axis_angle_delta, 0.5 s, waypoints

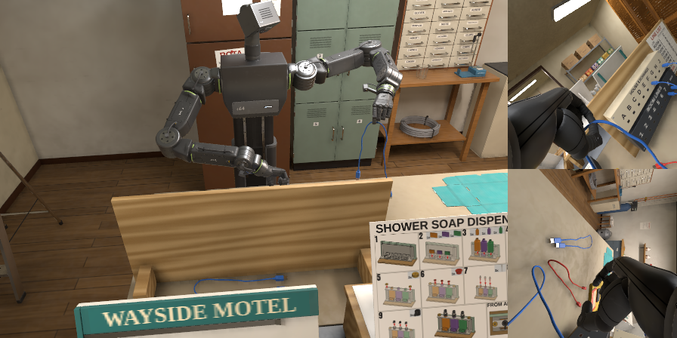R 434 76 155, 53 39 -75, -60 80 -1, 16, tips 14 20 91, 14 59 92, 6 37 62, -8 34 55, -18 33 50. L 438 394 412, 38 -20 -90, -81 41 -43, 0, tips 15 -33 89, 16 -43 91, 5 -38 53, -9 -36 47, -18 -35 43. Base. Camera 1600 -89 1019, -84 4 -54, 7 100 -4

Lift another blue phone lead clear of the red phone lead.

right position: -1.0 9.0 -5.6; rotation: -0.04 0.13 0.99 10.8; gripper: 1.6; thumb: 0.0 0.0 0.0; middle: 0.0 0.0 0.0; ring: 0.0 0.0 0.0; little: 0.1 0.0 -0.1
left position: -0.5 3.7 0.0; rotation: 0.04 0.06 1.00 2.1; gripper: 0.1; thumb: 0.3 -2.1 -1.5; index: 0.5 2.0 -1.7; middle: 0.0 0.0 0.0; ring: 0.0 0.1 0.0; little: 0.0 0.1 0.1
base: 0.0 0.0 0.0
